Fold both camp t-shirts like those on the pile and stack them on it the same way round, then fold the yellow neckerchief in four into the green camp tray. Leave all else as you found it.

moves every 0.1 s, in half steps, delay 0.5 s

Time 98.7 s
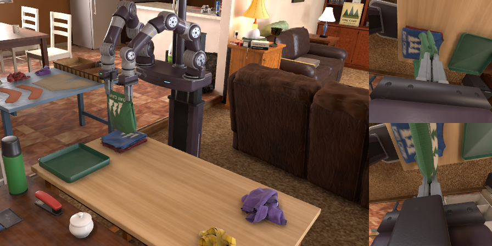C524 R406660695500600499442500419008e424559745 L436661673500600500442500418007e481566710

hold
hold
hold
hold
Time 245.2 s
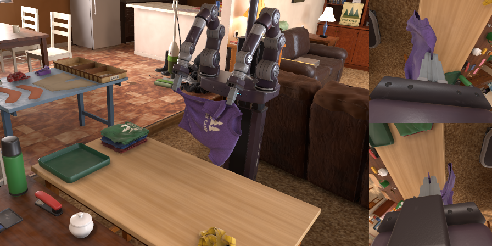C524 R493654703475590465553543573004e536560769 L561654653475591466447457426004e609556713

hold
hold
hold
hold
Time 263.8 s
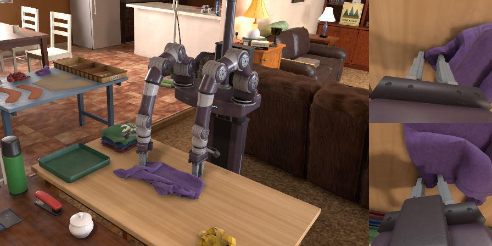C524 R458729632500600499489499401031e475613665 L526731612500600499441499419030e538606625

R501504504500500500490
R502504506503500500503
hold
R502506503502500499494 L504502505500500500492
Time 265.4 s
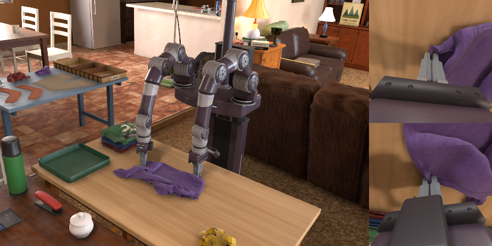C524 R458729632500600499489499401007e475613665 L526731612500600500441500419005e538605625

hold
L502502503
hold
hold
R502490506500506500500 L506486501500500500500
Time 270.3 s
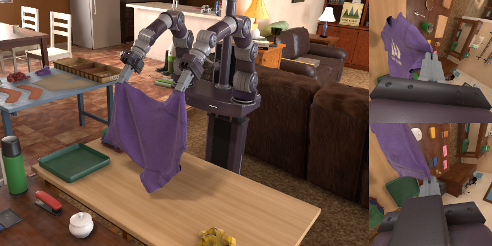C524 R438614598459571444458430442003e490562693 L499607553459571443458430443003e562559644

hold
L500498503
hold
hold
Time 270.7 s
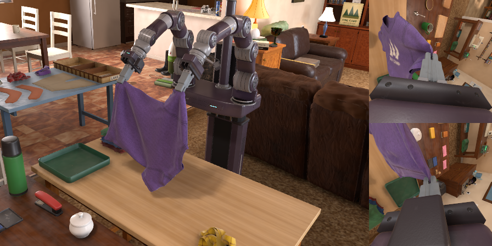C524 R438614599458571443459430442003e490562693 L499607554459571443458430442003e562559644

hold
hold
hold
hold
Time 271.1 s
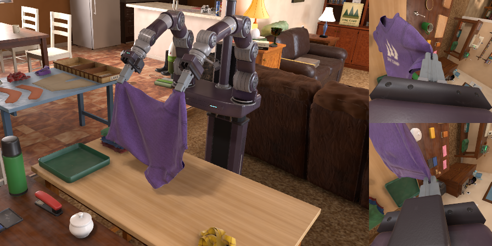C524 R438614599458571443459430442003e490562693 L499607554459571443458430442003e562559644

hold
hold
hold
hold
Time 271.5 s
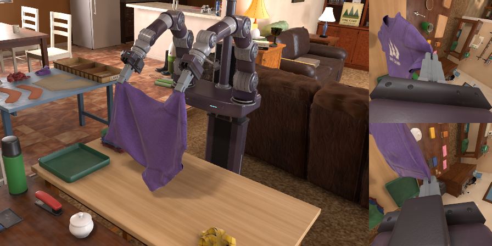C524 R438614599458571443459430442003e490562693 L499607553459571443458430442003e562559644

hold
hold
hold
hold
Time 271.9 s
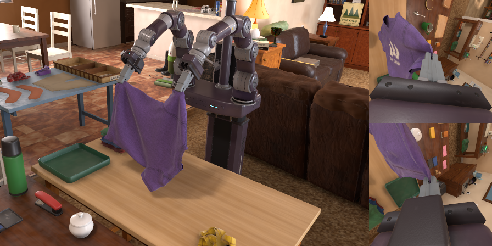C524 R438614599458571443459430442003e490562693 L499607553459571443458430442003e562559644

hold
hold
hold
hold
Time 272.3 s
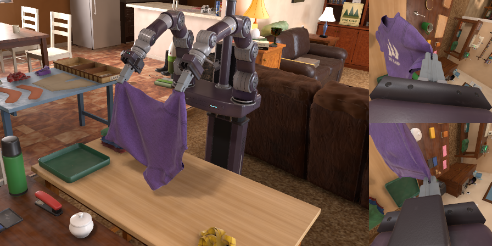C524 R438614599458571443459430442003e490562693 L499607553459571443458430442003e562559644

hold
hold
R493496485498500501500 L496494488498500501500
R489496466495500504500 L492490473495500504500
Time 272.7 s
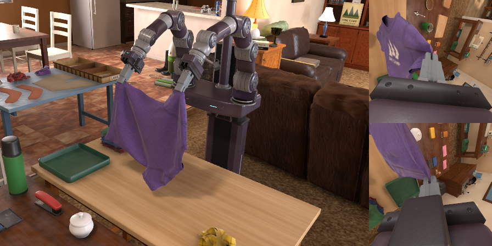C524 R438614599458571443459430442003e490562693 L499607553459571443458430442003e562559644

R487496457 L490490467495500504500
R487496460494500502500 L491492469495500504500
R487494462492500503500 L493492470494500505500
R489494466494500505500 L492490473494500505500
R489494466494500505500 L492490473495500504500
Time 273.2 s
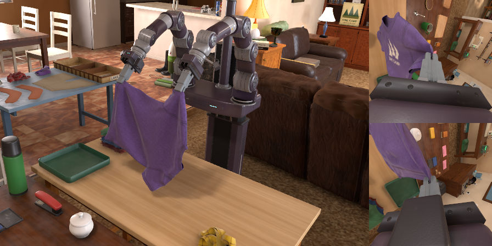C524 R438614597458571443459429442003e489563692 L499606553459571443458430443003e561559643

R489496466 L492494473495500504500
R487498467494500502500 L491496474495500504500
R487498467492500503500 L491496474495500504500
R486498468 L491496474495500504500
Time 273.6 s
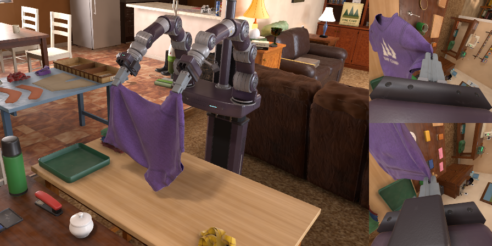C524 R434613588457568441460427445004e487568685 L496605545457568441460427445003e559562638

R486500468495500504500 L491496474495500504500
R487502467 L489498476
R486504465495500504500 L488500474497500502500
R485506467 L489500473495500504500
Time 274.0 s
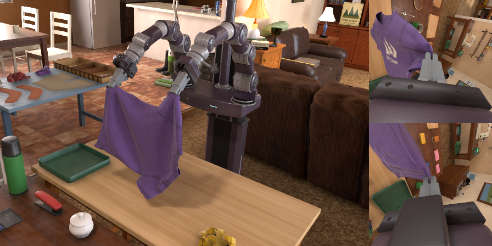C524 R432613579456566439461425447004e485573678 L494604538455565439462424447003e557565633

R486506468495500504500 L491500474495500504500
R487508472 L491500479
R487510477495500504500e486564468 L492500483497500502500
R491510482e489560476 L495502486495500504500
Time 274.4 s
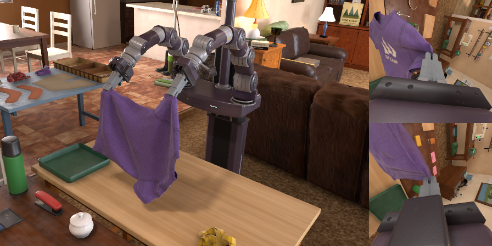C524 R429613572454563437463423449004e482580671 L492604532454563438463423449003e555569628

R494512489497500502500 L494502489
R498512497 L498502497
R502516503 L502508506
R507518512502500499500 L507512512502500499500
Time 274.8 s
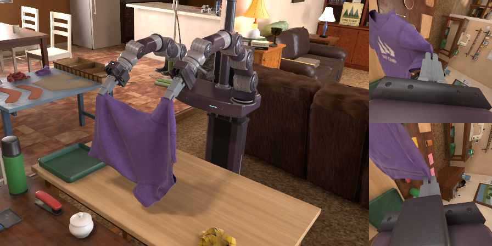C524 R425616563453561436464421451004e479594662 L490605525453561436464421450003e552576622

R510522520505500496500 L509518518505500496500
R514526525505500496500 L511524522506500495500
R515528526505500496500 L513524523504500495500
R516528528506500495500 L515526526505500494500
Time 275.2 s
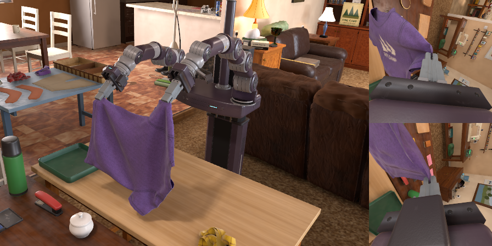C524 R424619560453560435465420452004e478599660 L488606523452559435465420452003e551578620

R516528531508500494500 L515524529506500495500
R517526532508500494500 L517524532508500494500
R518526534508500494500 L518526534508500494500
R521526537510500493500 L519528535510500493500
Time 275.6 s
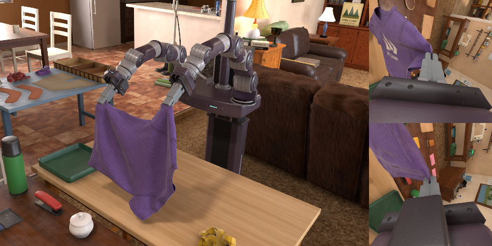C524 R426624563454562437464421450003e479594663 L490610525453562437464422450003e552576622

R522528539510500493500 L522530539510500493500
R523530540510500493500 L522530539510500493500
R523534540510500493500 L522532539510500493500
R523536540511500492500 L522536539511500492500
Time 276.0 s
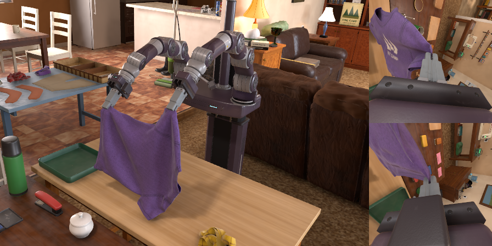C524 R429630568456567440461425446003e481589667 L493616531456567440461425446003e554572626

R523538540511500492500 L523538540511500492500
R523540540511500492500 L523540540511500492500
R522538539511500492500 L522538539510500493500
R515522526 L514522525506500495500
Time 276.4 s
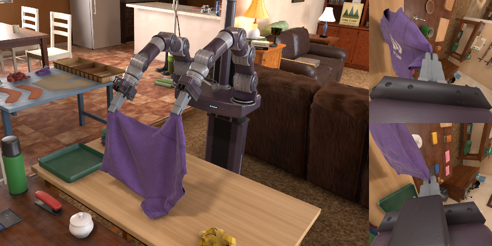C524 R434637576459573444457431441003e483584671 L498623539459573445457431441003e556569630

R506506511 L506506511
hold
hold
hold
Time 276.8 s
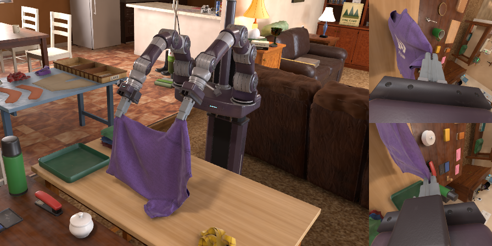C524 R438646584464579450454439436003e484581674 L503632547464579450454439436003e558567633

hold
L501496504
hold
hold
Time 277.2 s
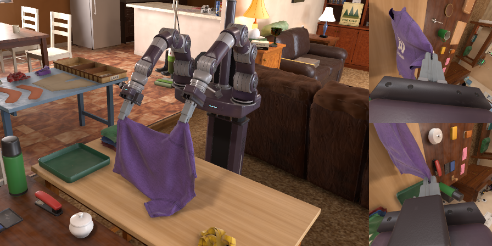C524 R440649587466581453452442434003e485581675 L504635550465581453452441434003e558566634

R502502506502500499500 L501500504502500499500
R510518520505500496500 L510516520505500496500
R519534535508500494500 L519534535508500494500
R526540543511500492500 L526542543511500492500
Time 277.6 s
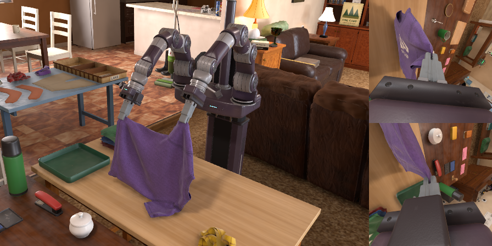C524 R440649587466581453452441434003e485581675 L504635550465581453452441434003e558566634

R526540543511500492500 L526544543513500490500
R524542542511500492500 L523544543511500492500
R523544540511500492500 L523544543511500492500
R524544542511500492500 L524544542511500492500
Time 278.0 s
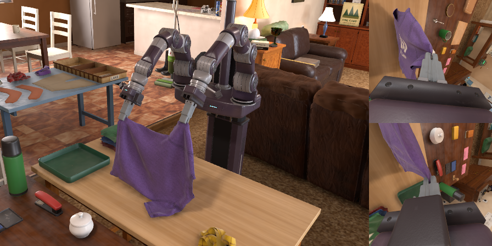C524 R441651589467582454452443433003e485581676 L505637551466582454452443434003e559566635

R524544542511502492500 L524544542511500492500
R524542542511500492500 L526546543511500492500
R524542542511500492500 L526546543511500492500
R521542541511500492500 L526546543511500492500
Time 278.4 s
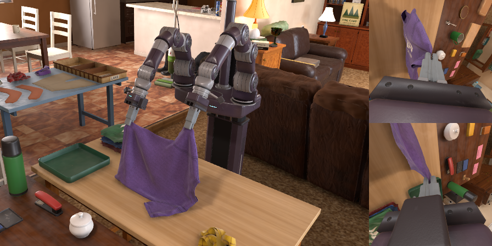C524 R446661597471587461449451429003e486580678 L510647560471587461449451429003e559566637

R523542540511500492500 L524546542511500492500
R522542539511500492500 L524546542511500492500
R521540537511500492500 L524544542511500492500
R521538537511500492500 L523544540511500492500
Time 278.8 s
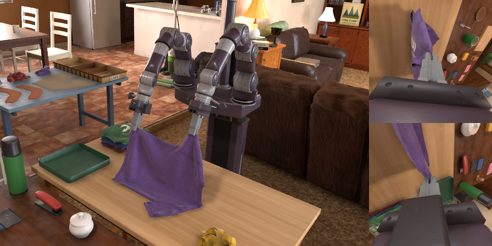C524 R451671606477592468446460426003e486580678 L515657569477592468446460426003e560566638

R521536537511500492500 L523544540511500492500
R519536535510500493500 L523544540510500493500
R518536534510500493500 L523542540510500493500
R520536533511500492500 L522542539510500493500
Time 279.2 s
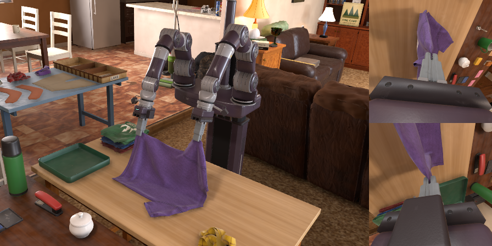C524 R456680614482595476444470423003e486582678 L521668578482595476444470423003e559567637

R520536533511500492500 L522542539511500492500
R517534532510500493500 L521540537511500492500
R517532532510500493500 L521542537510500493500
R517530529508500494500 L521540537510500493500
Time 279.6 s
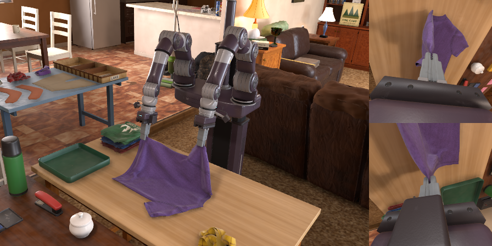C524 R461690623489598484442480421003e485585676 L526679588488598484442480421003e558570636

R516528528506500495500 L522538536510500493500
R515528526505500496500 L521538534508500494500
R515530526505500496500 L519538531508500494500
R514528525 L518538534508500494500
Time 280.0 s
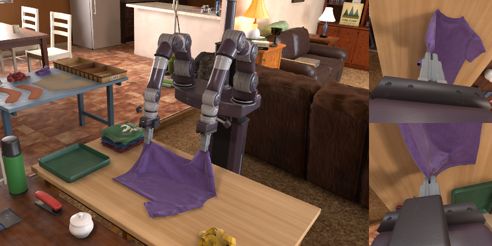C524 R464697628494599491441489420003e485588675 L530687595494599491441489420003e556573634

R513526523503500498500 L517536532508500494500
R513524523 L519534531508500494500
R513524523502500499500 L517534529509500496500
R513522520502500499500 L517532529506500495500
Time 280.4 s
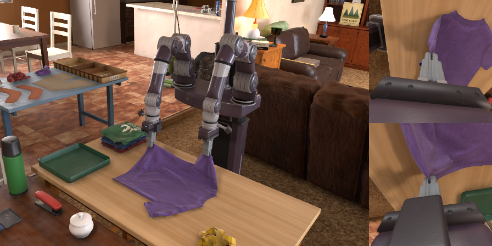C524 R468705635498600497441496419003e484592673 L535698603499600499441499419003e553579630

R513522520 L517532529506500495500
R511520522502500499500 L516530531506500495500
R511518522 L515528526505500496500
R512518519 L515528526503500498500
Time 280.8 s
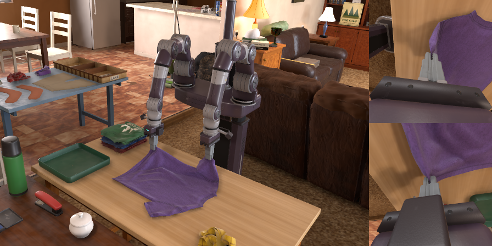C524 R470711639499600499441498419003e484594673 L538705609503600505441506419003e551583628

R512516519 L516528528503500498500
R509516518 L516526528505500496500
R508514517 L514522525505500496500
R506508511 L509514516
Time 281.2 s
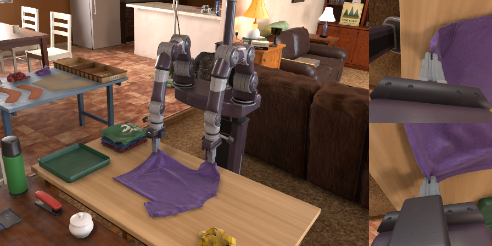C524 R473716643500600500441500419003e484597672 L542713615507599510442512420003e549588626

hold
hold
hold
hold
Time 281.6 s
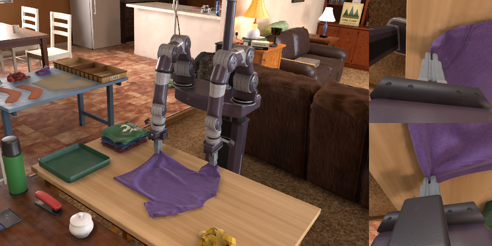C524 R475720647500600500441500419003e485599672 L545719621509599513442516420003e548594624

hold
R498500501 L500500500
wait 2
R501498502
hold
L500494503
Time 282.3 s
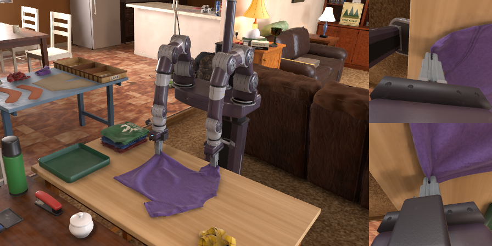C524 R476722648500600500441500419003e485600672 L546721623510598514442517420003e547596624

R502494506502500496500 L496478498
R504490509504500495500 L495462494
R504488509506500495500 L493458490
R502490506506500495500 L490460487
R499492506506500495500 L485462484
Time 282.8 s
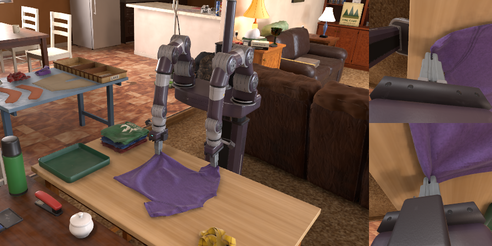C524 R475722648500600500441500419003e485600672 L546721623510598514442517420003e547596624

R498492504506500495500 L481464479500502500500
R497492500505500496500 L478468474498502501500
R496492498505500496500 L475472474498500501500
R496492498506500495500 L473480471
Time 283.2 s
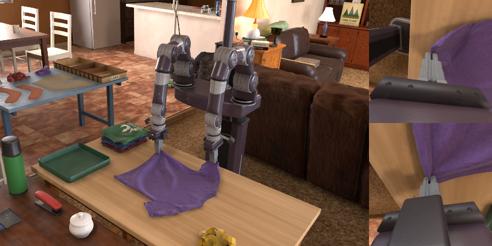C524 R476720649504600504441505419003e484599672 L544713620510599514442517420003e549588626

R496494498506500495500 L474488469498500501500
R495498496505500496500 L473492468
R492498493505500496500 L471494469
R492496493506500495500 L471494469498500501500
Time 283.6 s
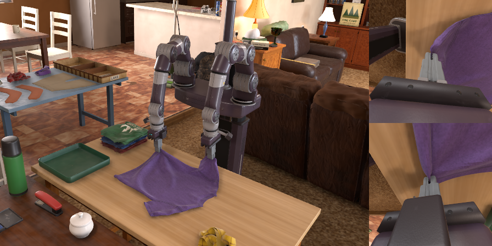C524 R475718649506600507441510420003e483598672 L540706615509599513441516421003e549585628

R491496492506500495500 L472496466
R491498492506500495500 L473498468498500501500
R491500492505500496500 L473500468
R491502492505500496500 L473506468
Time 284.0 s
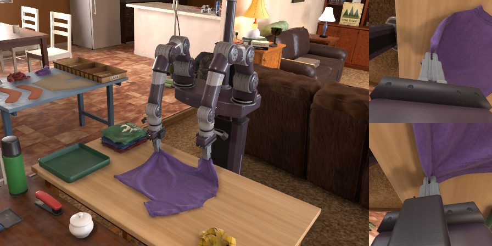C524 R474718648509599512442515420003e482599671 L534704608509599513441515421003e548585627

R491502492505500496500 L473510468
R493504490505500496500 L473516471
R493506490503500498500 L474520472
R491508492503500498500 L477524473
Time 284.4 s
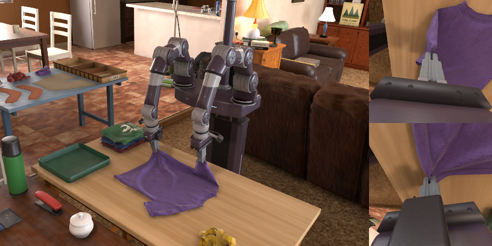C524 R472717646513598517443521421003e480602669 L528704600508599512441515420003e546587624

R493506490505500496500 L478524474
R493508490505500496500 L478524474
R493510490505500496500 L479526476
R494510492505500496500 L480530477
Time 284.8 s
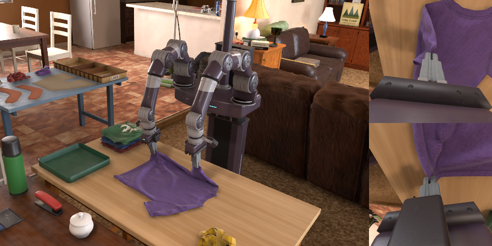C524 R470719643516597520443526422003e478606667 L521707592508599512441515420003e542595619

R494510492505500496500 L481532479
R494514495505500496500 L485534484
R494514495 L489536488
R496516495 L490538490500500500500
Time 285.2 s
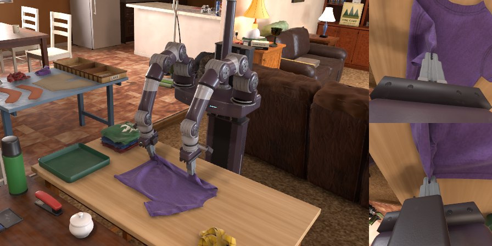C524 R468720641518596523444530423003e476610665 L517713587508599512441515421003e540602617

R498516497e496518491 L491538492
Re496510491 L498524497500498500500
L500506500
R501498502 L502498503500500500500
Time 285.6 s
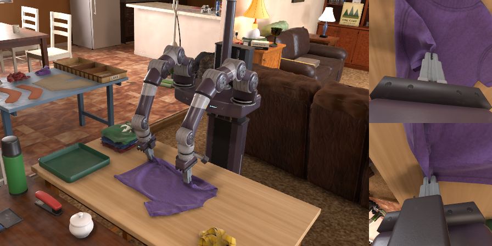C524 R467723639521594527445534424003e475616663 L513720582508599512441515421003e537612614

hold
hold
hold
R493498498500500503500 L494498492497500500500
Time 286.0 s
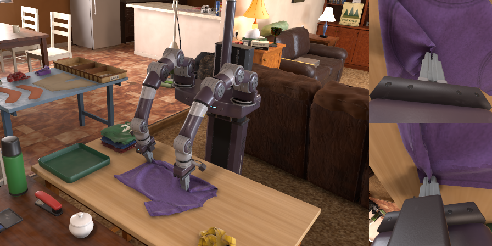C524 R466726638521594527445534424003e474619662 L511727580509599513442515420003e536620612

R489498496496500505500 L486498485496500501500
R488500494494500505500 L484500482495500504500
R489500496494500505500 L487500482494500505500
R493498498 L492498489
R498498501
